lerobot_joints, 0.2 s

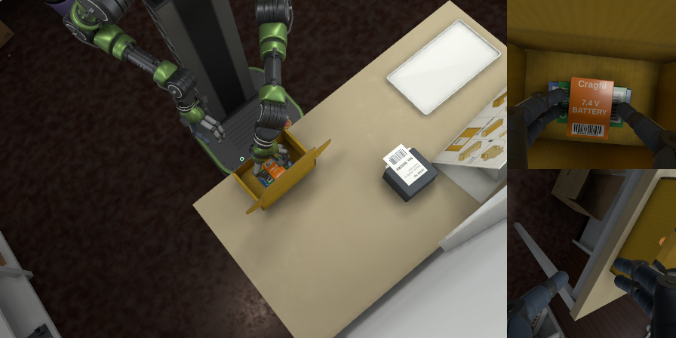R joints -19 -47 125 -20 -74 -2, 267 -218 872, 70 7 -71, 58 52 63, 54, tips 0 -36 145, 12 35 147, -12 35 147. L joints -39 9 85 24 -59 120, 481 -126 873, 25 1 -97, 4 -100 0, 63, tips 0 39 145, 12 -38 147, -12 -44 147. Torso joints 727. Base. Camera 948 -308 2334, -33 8 -94, 61 78 -14
{"right_j1.pos": -19.5, "right_j2.pos": -47.4, "right_j3.pos": 124.7, "right_j4.pos": -19.5, "right_j5.pos": -74.2, "right_j6.pos": -2.1, "right_grip.pos": 43, "right_thumb_x.pos": 0.0, "right_thumb_y.pos": -36.5, "right_thumb_z.pos": 145.4, "right_index_x.pos": 11.5, "right_index_y.pos": 34.8, "right_index_z.pos": 146.9, "right_middle_x.pos": -11.5, "right_middle_y.pos": 34.7, "right_middle_z.pos": 146.8, "left_j1.pos": -39.1, "left_j2.pos": 9.0, "left_j3.pos": 84.9, "left_j4.pos": 24.3, "left_j5.pos": -58.6, "left_j6.pos": 120.1, "left_grip.pos": 50, "left_thumb_x.pos": 0.0, "left_thumb_y.pos": 39.0, "left_thumb_z.pos": 145.4, "left_index_x.pos": 11.5, "left_index_y.pos": -38.1, "left_index_z.pos": 146.7, "left_middle_x.pos": -11.5, "left_middle_y.pos": -43.6, "left_middle_z.pos": 146.8, "t1.pos": 726.6, "forward.pos": 0.0, "left.pos": 0.0, "turn_left.pos": 0.0}

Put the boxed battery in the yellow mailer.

{"right_j1.pos": -19.5, "right_j2.pos": -47.4, "right_j3.pos": 124.7, "right_j4.pos": -19.5, "right_j5.pos": -74.2, "right_j6.pos": -2.0, "right_grip.pos": 43, "right_thumb_x.pos": 0.0, "right_thumb_y.pos": -36.7, "right_thumb_z.pos": 145.9, "right_index_x.pos": 11.5, "right_index_y.pos": 35.1, "right_index_z.pos": 147.0, "right_middle_x.pos": -11.5, "right_middle_y.pos": 35.0, "right_middle_z.pos": 146.9, "left_j1.pos": -39.1, "left_j2.pos": 8.8, "left_j3.pos": 88.6, "left_j4.pos": 23.6, "left_j5.pos": -61.6, "left_j6.pos": 121.6, "left_grip.pos": 50, "left_thumb_x.pos": 0.0, "left_thumb_y.pos": 39.3, "left_thumb_z.pos": 145.4, "left_index_x.pos": 11.5, "left_index_y.pos": -38.4, "left_index_z.pos": 146.8, "left_middle_x.pos": -11.5, "left_middle_y.pos": -42.6, "left_middle_z.pos": 146.8, "t1.pos": 726.6, "forward.pos": 0.2, "left.pos": 0.0, "turn_left.pos": 0.0}
